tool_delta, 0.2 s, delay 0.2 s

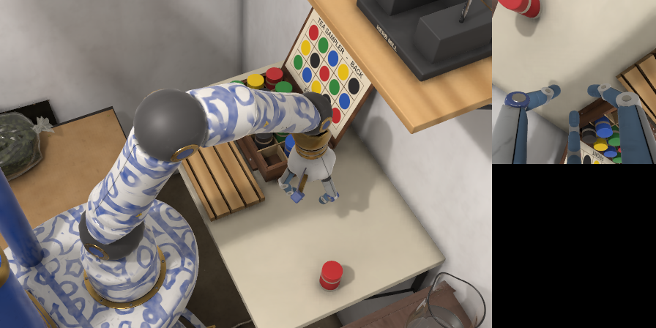R 144 1090 707, 10 99 4, -64 3 77, 49, tips 0 -32 146, 28 16 146, -28 16 146. Base. Camera 2054, 1 82 57, 100 -1 0

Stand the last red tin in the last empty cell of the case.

R553407499501499500501t500501500i500500500m501500500 B500500500
